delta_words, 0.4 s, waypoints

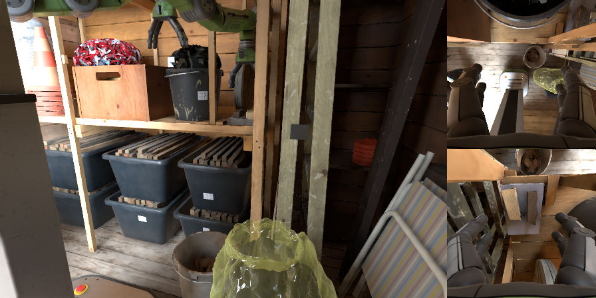R 101 5 1104, 2 100 5, -95 0 31, 113, tips 18 -64 147, 18 65 147, -18 65 147, -18 -65 147. L -223 -153 1042, 3 99 12, 95 0 -30, 126, tips 18 74 147, 18 -74 147, -18 -74 147, -18 74 147. Camera 1022, 0 26 96, 100 0 0

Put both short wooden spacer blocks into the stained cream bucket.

R right 1 down 79 away 1 close 1t500500500i500499500m500499500r500501500 L down 80 tipaway 0
